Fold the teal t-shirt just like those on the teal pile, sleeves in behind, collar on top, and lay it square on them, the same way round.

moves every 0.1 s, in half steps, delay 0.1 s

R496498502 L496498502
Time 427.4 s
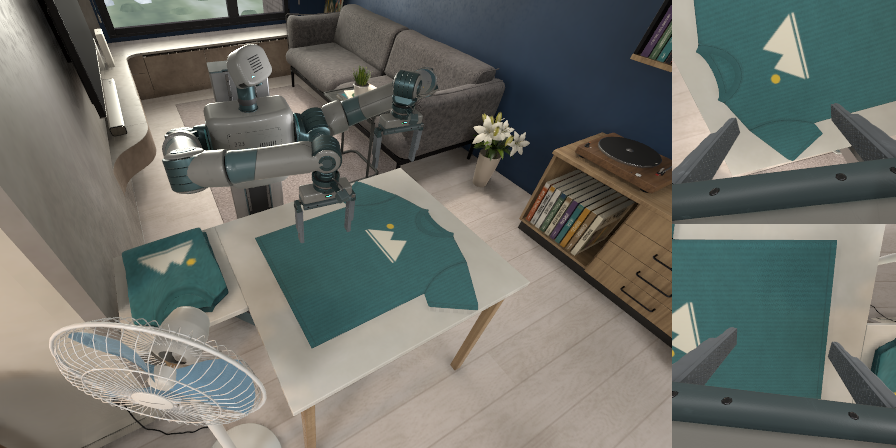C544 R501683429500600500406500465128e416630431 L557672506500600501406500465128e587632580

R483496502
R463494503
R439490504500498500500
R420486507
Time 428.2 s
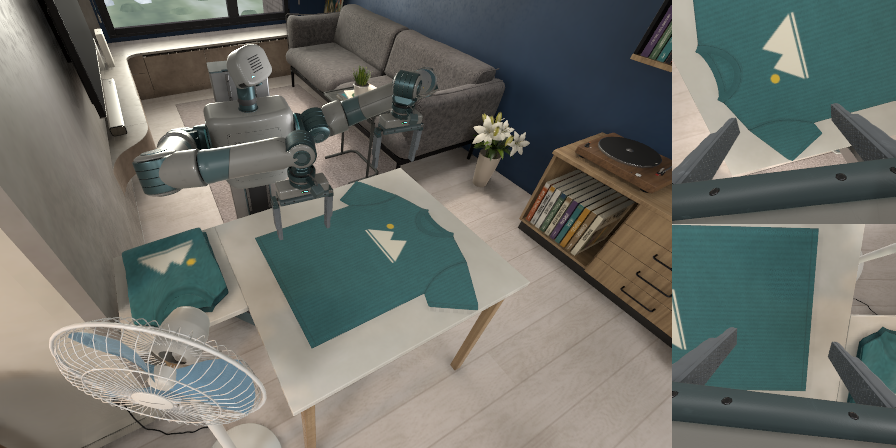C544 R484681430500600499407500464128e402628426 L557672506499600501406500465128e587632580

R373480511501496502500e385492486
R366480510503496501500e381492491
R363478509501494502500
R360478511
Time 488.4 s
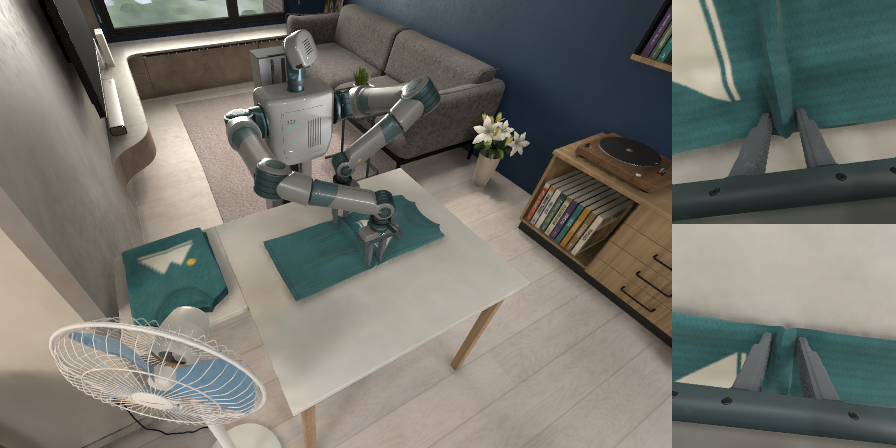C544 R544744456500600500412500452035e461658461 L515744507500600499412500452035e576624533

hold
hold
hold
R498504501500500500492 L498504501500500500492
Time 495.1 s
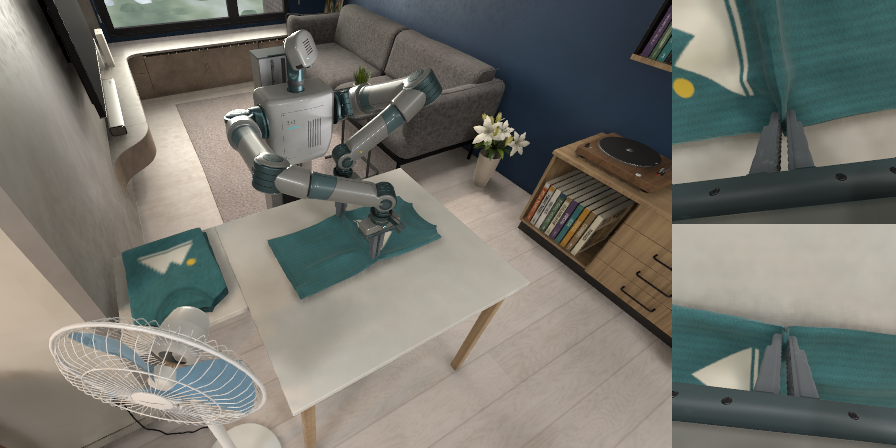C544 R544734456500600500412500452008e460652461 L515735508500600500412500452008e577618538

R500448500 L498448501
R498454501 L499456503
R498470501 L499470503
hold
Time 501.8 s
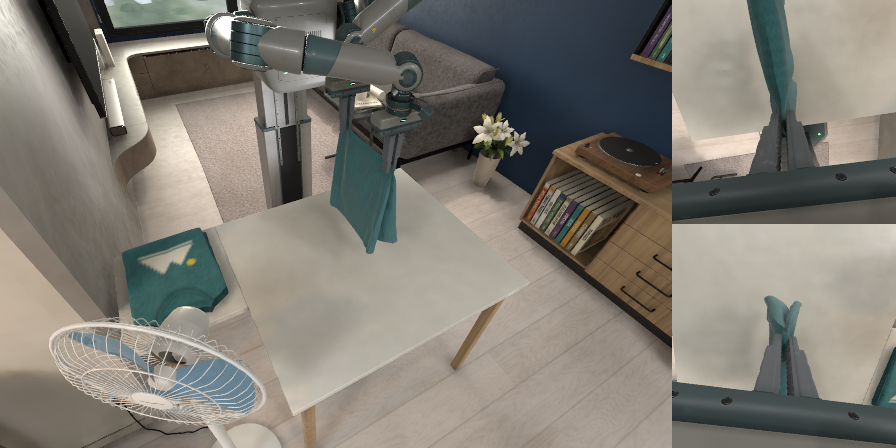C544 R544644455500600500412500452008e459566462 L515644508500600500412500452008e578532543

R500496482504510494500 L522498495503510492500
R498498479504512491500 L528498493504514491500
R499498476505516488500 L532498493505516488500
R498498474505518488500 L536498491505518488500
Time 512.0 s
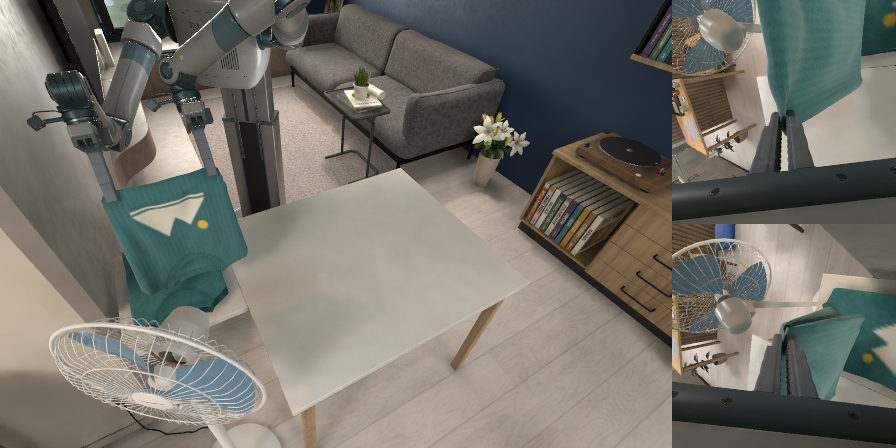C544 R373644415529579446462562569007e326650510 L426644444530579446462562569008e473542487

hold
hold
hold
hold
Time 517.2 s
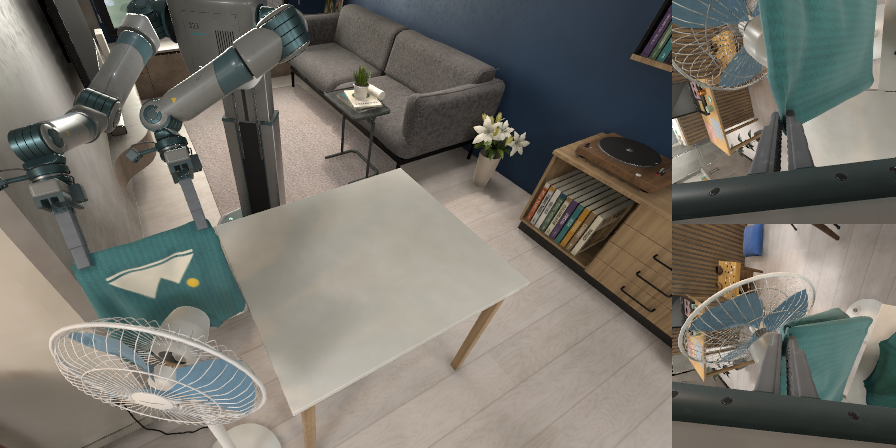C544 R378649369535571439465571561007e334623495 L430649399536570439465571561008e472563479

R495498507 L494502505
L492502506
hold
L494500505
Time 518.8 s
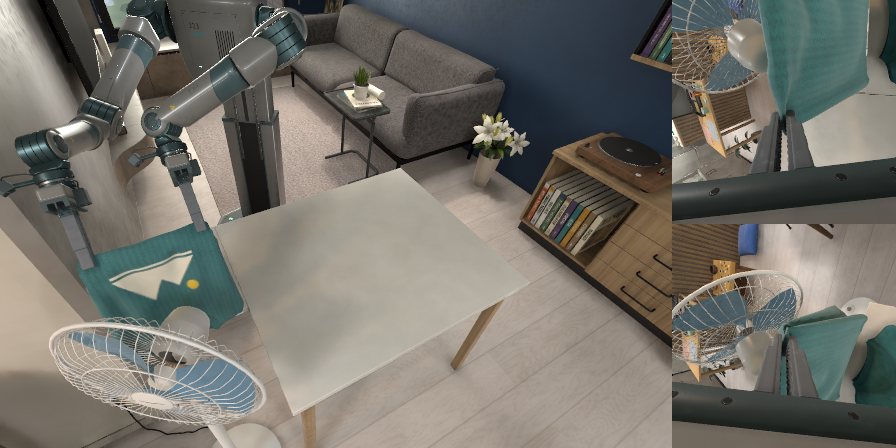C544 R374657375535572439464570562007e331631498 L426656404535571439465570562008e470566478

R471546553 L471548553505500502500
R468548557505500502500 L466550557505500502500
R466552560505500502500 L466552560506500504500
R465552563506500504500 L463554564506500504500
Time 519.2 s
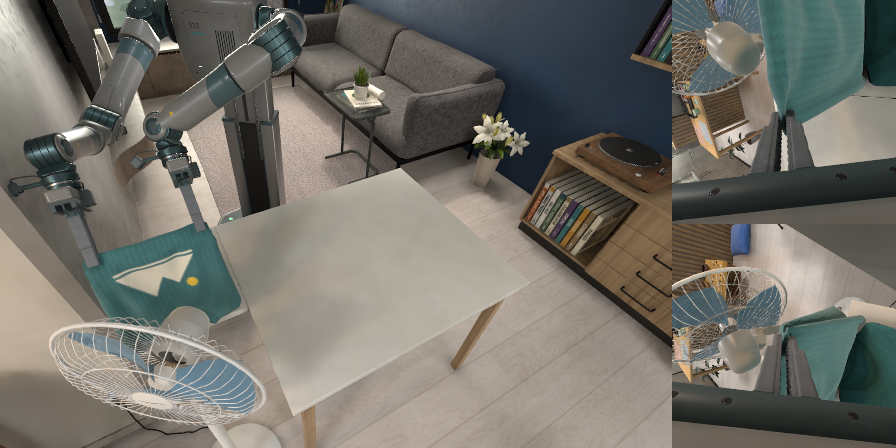C544 R370664382533573441463568564007e326640503 L422664412534573441464568563008e467569478

R465554563508500503500 L465554563506500504500
R465552563508500503500 L465554563508500503500e481542494
R465554563508500503500 L465554563508500503500e479540495
R466552560 L464552561506500504500
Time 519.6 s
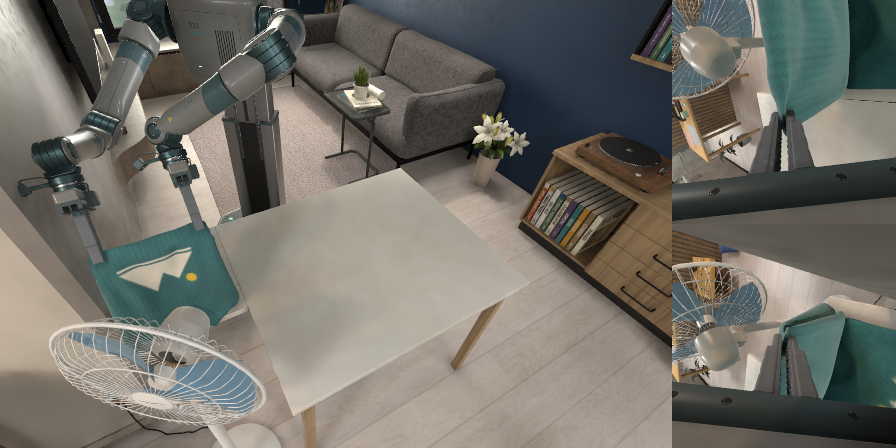C544 R364672392532576444462565566007e320648509 L417673421533576444463565566008e464574477

R474538547505500502500 L474538547506500504500
R485522528503500501500e512506501 L483522529504500503500
Re523494488
R498502505
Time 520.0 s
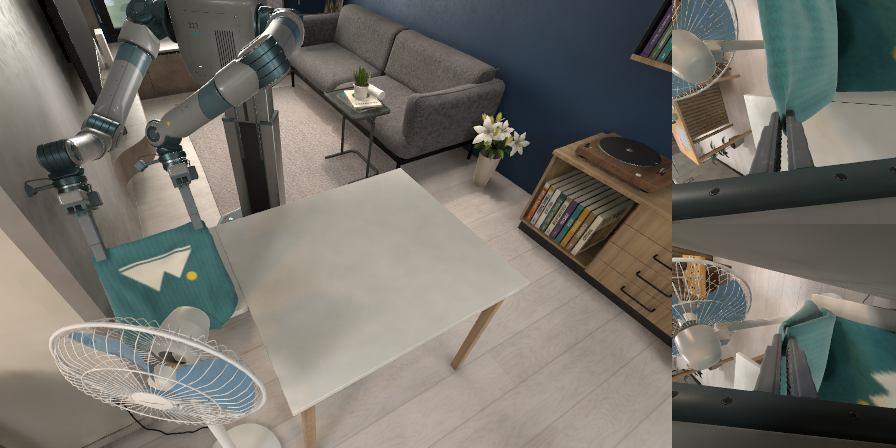C544 R360678398531578446461563568007e315653515 L413678428531578446461563568008e461578476

hold
hold
hold
hold
hold
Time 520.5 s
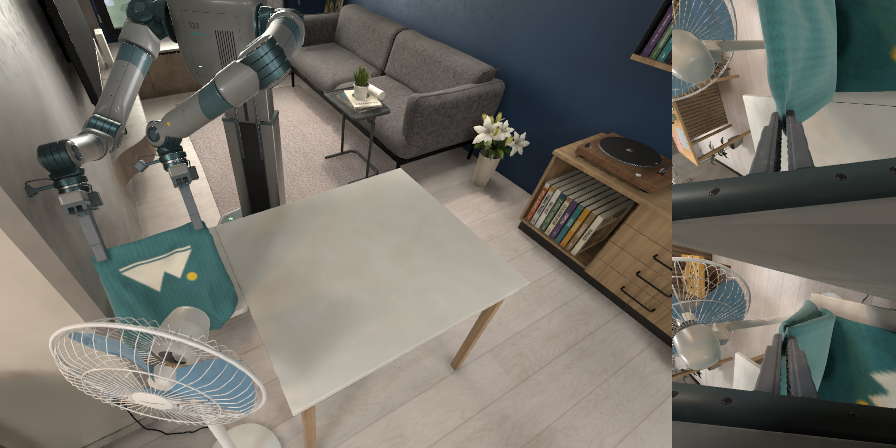C544 R360678398531578446461562568007e316654515 L413679428531578446461562568008e461578476

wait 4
R496502506 L496502506
R488516524503500501500 L488518524
R476534541505500502500 L477534543504500503500
R466548557506500504500 L466548557506500504500
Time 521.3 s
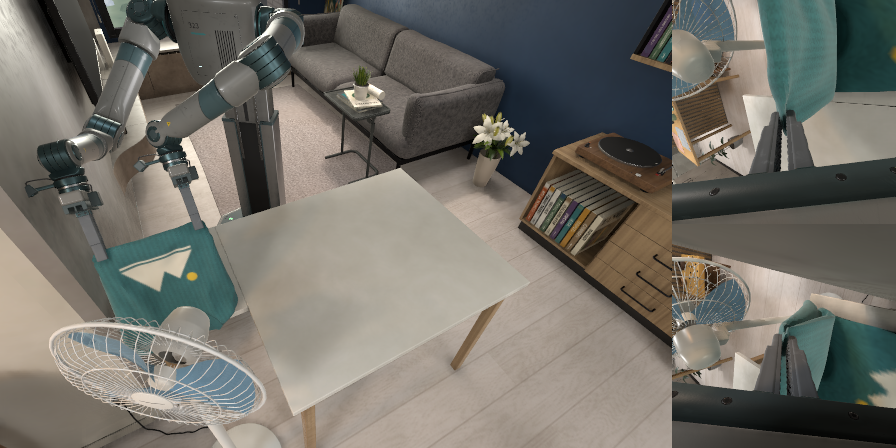C544 R360679399531578446461562568007e315654515 L413679428531578446461562568008e460578476

R463554564506500504500 L463554564506500504500
R462558566506500504500 L462558566508500503500
R464558566508500503500e491528531 L462558566506500504500
R463558564508500503500 L464558566508500503500
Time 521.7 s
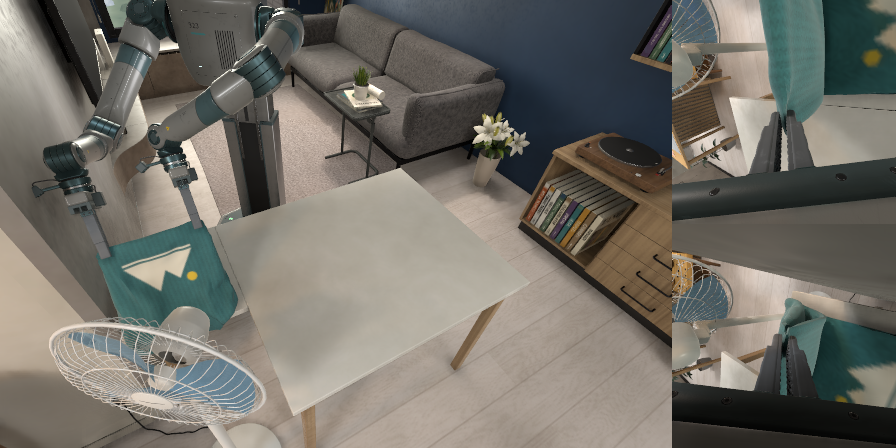C544 R355687408529581448460559570007e310660522 L408687437530580448460560570008e456585476

R464558566508500503500 L464558566507500505500e479552502
R462560566506500504500 L462560566507500505500e477548503
R462558566506500504500 L462560566507500505500e479548504
R463558564506500504500 L463558564508500503500e482552505
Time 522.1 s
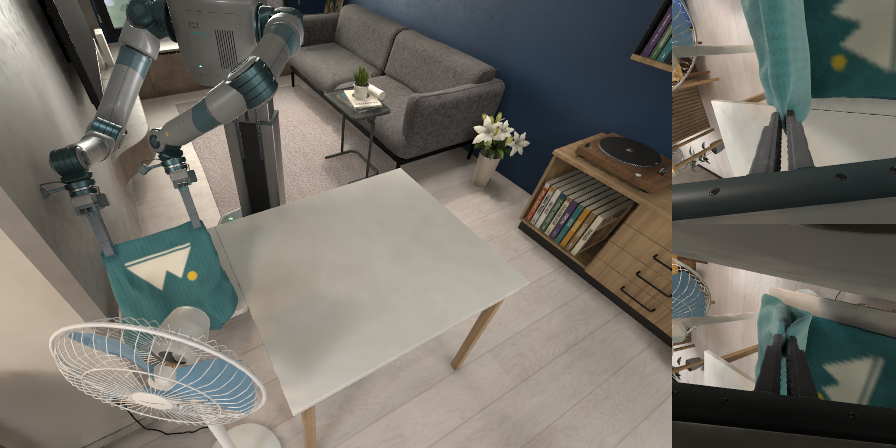C544 R349696418527583452459556572007e306665531 L402696447528583452459556572008e451591476

R464556561508500503500 L465556563508500503500e485552505
R466556560508500503500 L466556560506500504500
R466556560508500503500 L466556560506500504500
R468556561506500504500 L467556559506500504500
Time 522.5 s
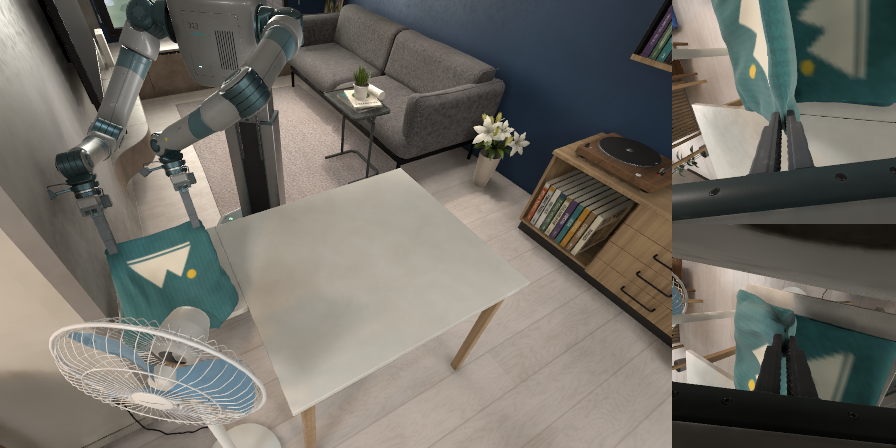C544 R344705427526585455458552574007e301670539 L396705457526585455458552574008e446599477

R467556559506500504500 L467556559506500504500
R468554557506500504500 L468554557506500504500
R467552555506500504500e497514526 L470552556506500504500
R470548551506500504500 L471548553506502504500
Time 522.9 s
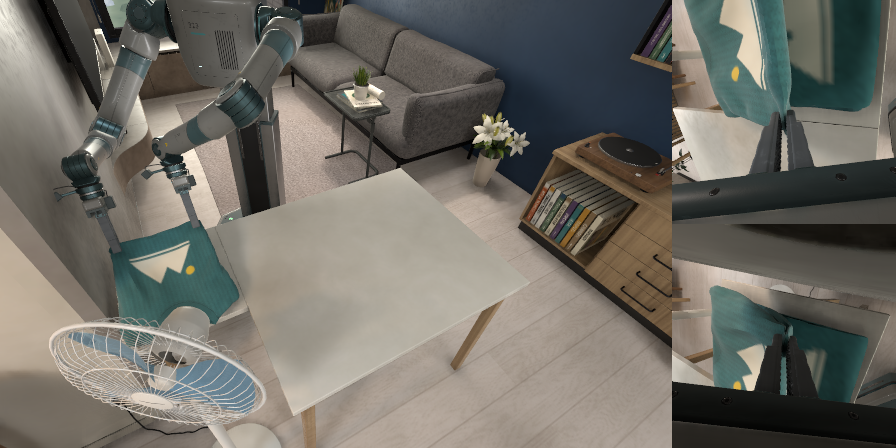C544 R339714436524587458456549576007e297672547 L392714466525587458456549576008e441607479

R474546549506500504500 L472546550
R473542545506502504500 L473544545505500504500
R476540541 L476540541504500503500e486534512
R477538539505500502500 L479536538504500503500
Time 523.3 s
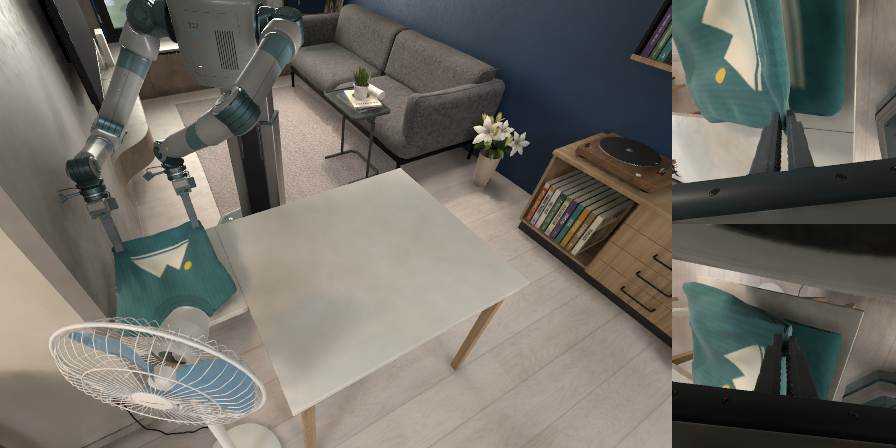C544 R335721444522589460456546577007e294675553 L387721473523589460456546577008e437614481

R480534535 L480534535504500503500
R481530532504500503500 L481532532504500503500
R483528529504500503500 L483528529504500503500
R489520522 L489518522
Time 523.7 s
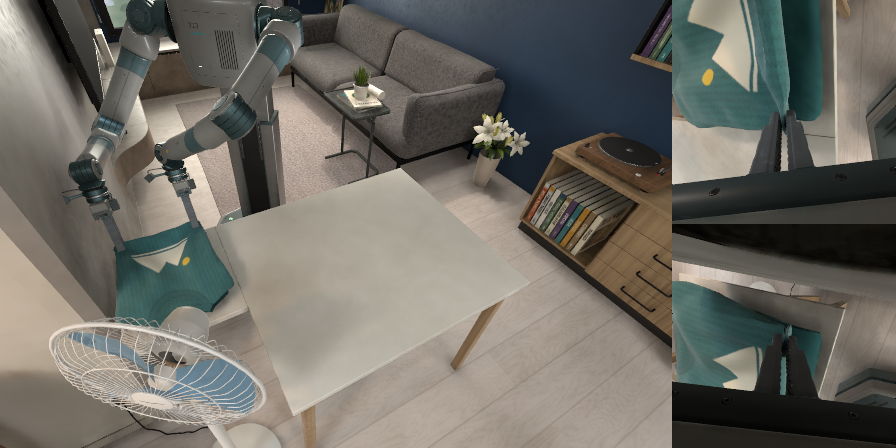C544 R331727449521590462455543578007e292676558 L384727478522590462455544578008e434619484

R493512513 L494510514503500501500
hold
hold
L499502503
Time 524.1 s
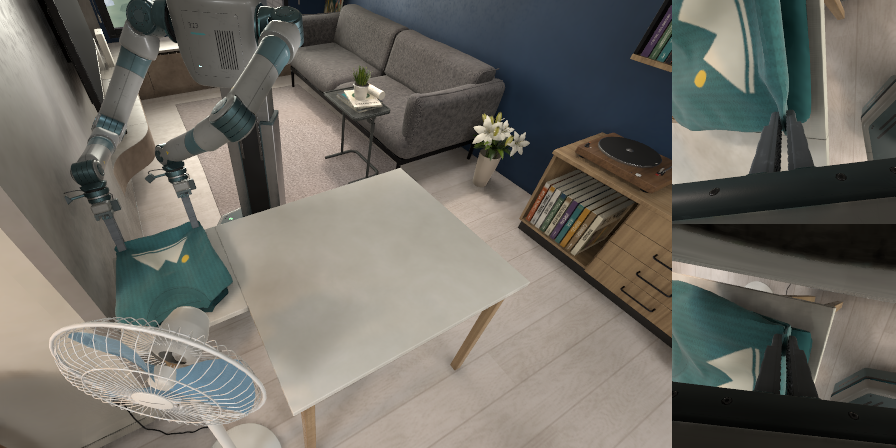C544 R330729451521591463455542579007e291676560 L383729481521590463455543578008e433621484

hold
hold
hold
R499502503 L501502502
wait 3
R496506509496500497500 L496504506496500497500
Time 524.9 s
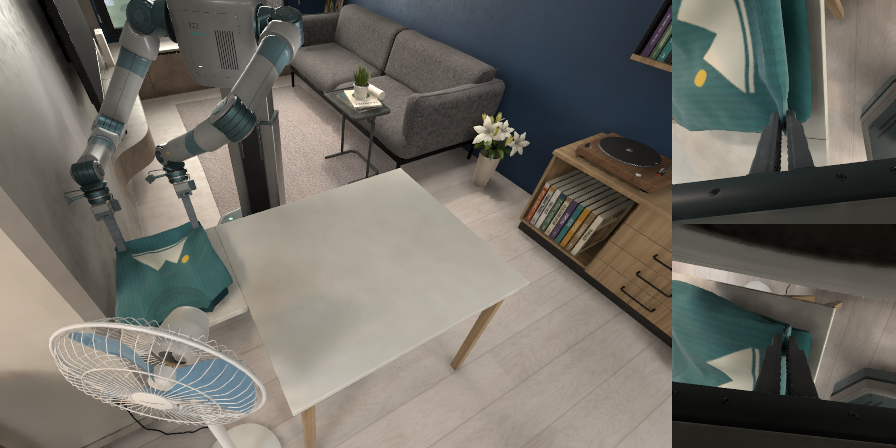C544 R330729451521591463455542579007e291676560 L383730481521590463455543578008e433621484

R493508513494500496500 L494508510494500496500e502526508
R492512515490500494500 L491510513490500494500e496534513
R492510511490500494500 L491510513490500494500e498538514
R494508510 Le503530510
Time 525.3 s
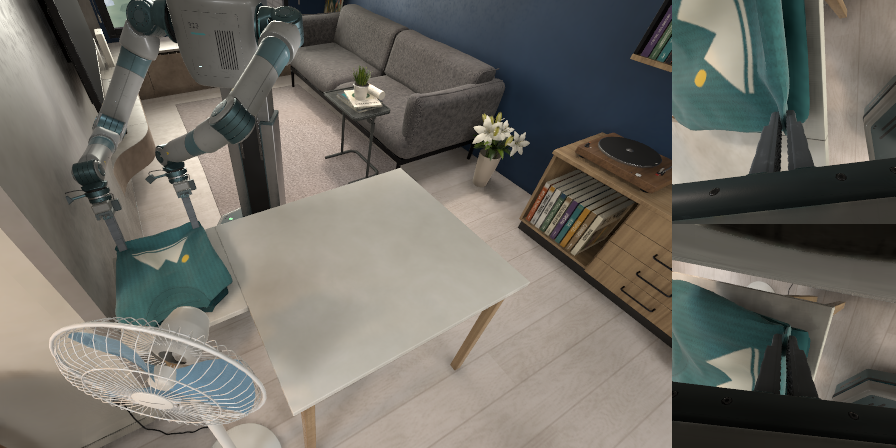C544 R330730452522589461455545577007e290677563 L383730481523589461456545577008e432623486

hold
hold
hold
hold
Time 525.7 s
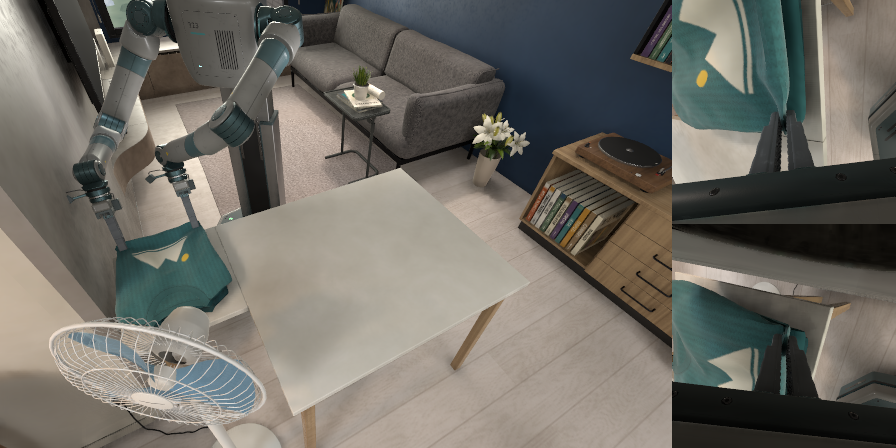C544 R329731453524588458456548576007e290677566 L382731482524587458457549576008e431627487

hold
hold
hold
R497504504
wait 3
R497502504500500500514 L497502504500500500514
R497502504500500500528 L498502505500500500528
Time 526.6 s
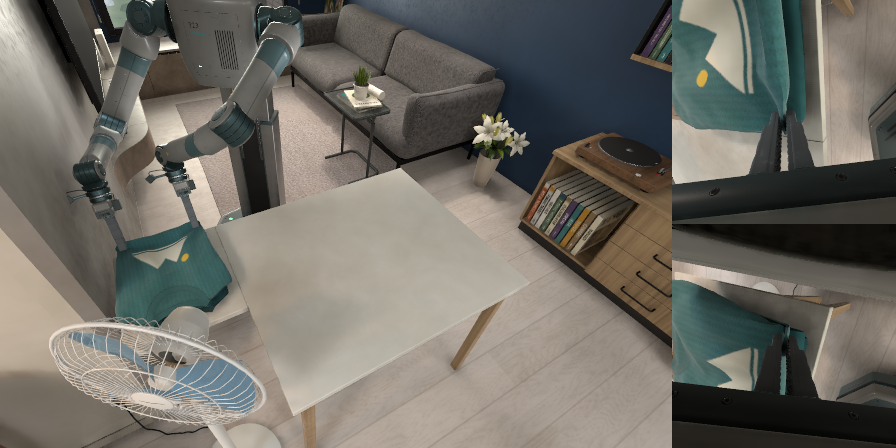C544 R329731453524588458456548576008e290677566 L382731482524587458457549576008e431627487

R496498506 L496498509
R494492510499500498506 L495492512499500498506
R490480516 L490480516
R487468522500500500506e498498496 L487468522500500500506
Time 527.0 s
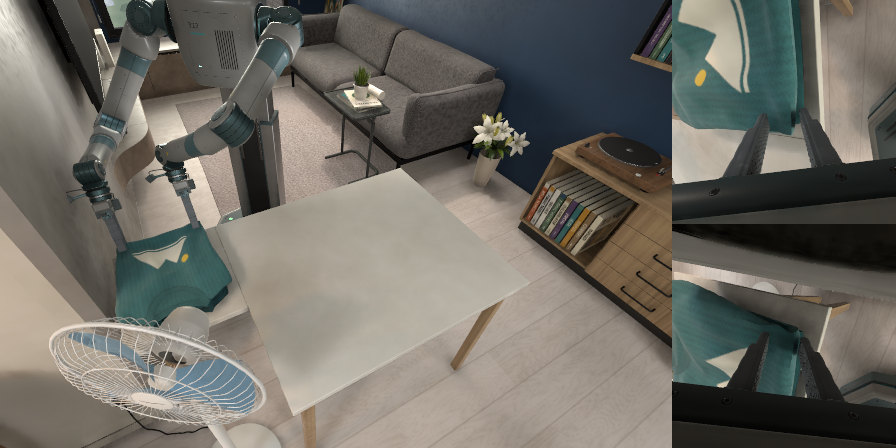C544 R329731454524588458456548576042e289677566 L382731483524587458457549576042e431627487

R485452528 L484452526
R485438532503502501514 L483438529504500503513
R492424538 L494424523506502504500
R501416542503504501513 L508414512509502504514e544434467
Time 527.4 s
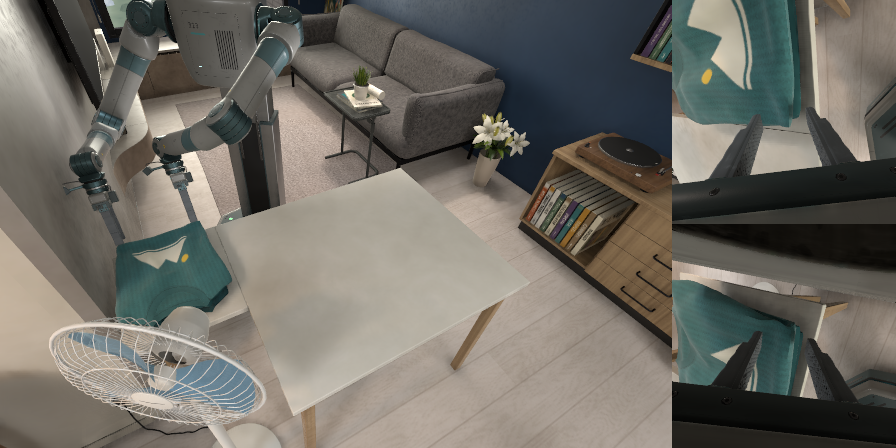C544 R327724457524588458456548576062e286676569 L380724486524588458457548576061e429624487

R510412542 L521412501509504504500e561428462
R517416538500504500509 L527414491512502505508
R520422530e505494470 L529422487512502505500
R523428522500500500509e510496463 L528426481512500505509
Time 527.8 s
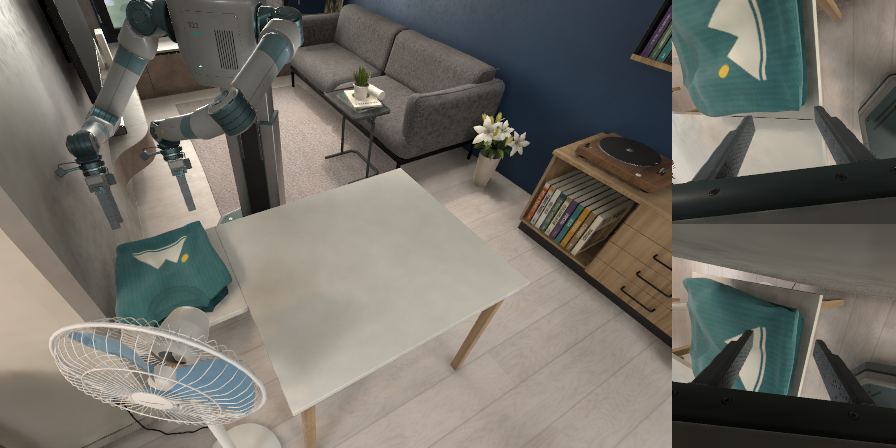C544 R328710463522588458458547577083e282673570 L382710487521590462457543579083e435613482

R522432518 L531430477512500505500
R523434515500500500509 L532432470513500507509
R522436513499500498500 L535436467514500506500
R523440515499500498509 L535438462514500506509
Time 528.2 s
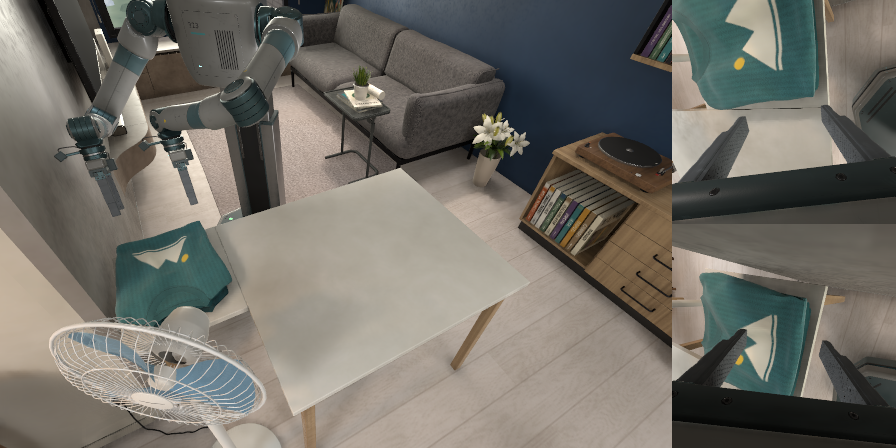C544 R332699466522588458458547577101e281672568 L387699483517593468455536582101e446604478

R522442513 L536442457514500506500
R522446513499500498509e519496454 L537444450515500508509
R522450511497500499500e522498455 L539448444515500508500
R522454511496500497509e524500459 L541452439515500508509
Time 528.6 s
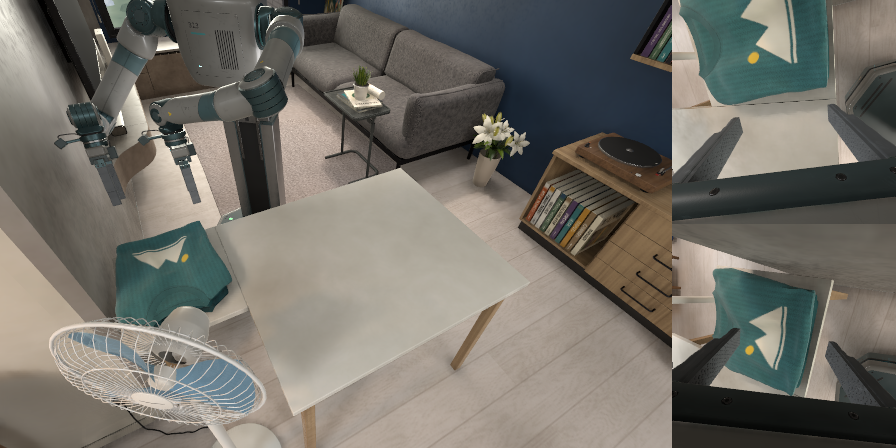C544 R336689468522588458458548577119e281670564 L393689477513596476454527585119e460596476

R522458511e522498460 L542456436515500508500
R519464511e522498460 L542462436515500508500
R513474507 L529472451
R507488505499500498500 L516486474506498504500
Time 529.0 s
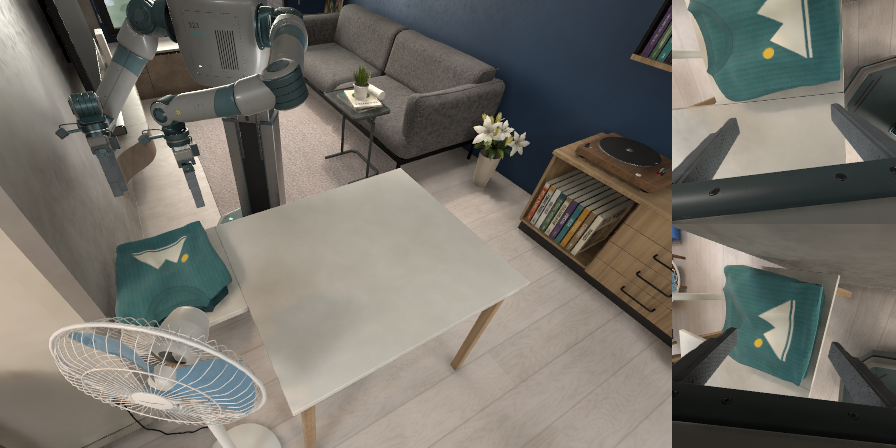C544 R340682469523587456459549576128e283670560 L400682466509598485453518587128e473591476

hold
hold
hold
hold
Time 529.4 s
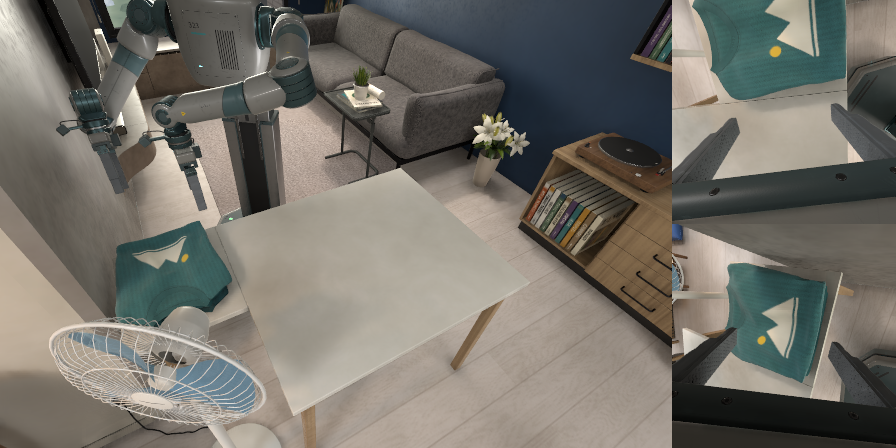C544 R341680470524587456459550576128e283670559 L402680463507599488452514587128e477590476

L499502503 B501503498
B505512495
B511525490
B516538486
